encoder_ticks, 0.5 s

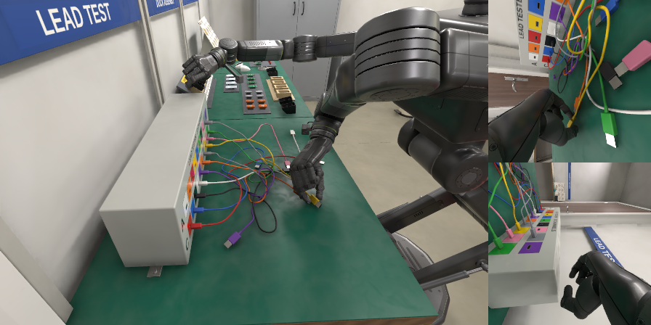R joints 82 40 -70 59 144 -39 -122, 734 -198 173, 80 29 -52, -9 92 38, 6, tips 17 31 106, 18 62 108, 6 43 74, -10 40 66, -21 39 59. L joints 108 13 -125 116 71 -104 113, 395 167 14, -22 55 -80, -93 -37 0, 7, tips 14 -31 124, 15 -63 125, 6 -44 74, -10 -40 66, -21 -39 59. Torso joints 221. Base. Camera 572 622 431, -2 -83 -56, -100 4 -2
2981,2504,1248,2717,3683,1604,656,6,17,31,106,18,62,108,6,43,74,-10,40,66,-21,39,59,3279,2196,621,3371,2853,868,3333,7,14,-31,124,15,-63,125,6,-44,74,-10,-40,66,-21,-39,59,221,0,0,2048

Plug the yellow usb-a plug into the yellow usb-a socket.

2982,2505,1248,2718,3683,1604,656,6,17,31,107,18,62,108,6,43,73,-10,40,66,-21,39,59,3294,2205,630,3378,2863,863,3322,7,16,-30,125,15,-62,125,6,-44,74,-10,-40,66,-21,-39,60,221,0,0,2048
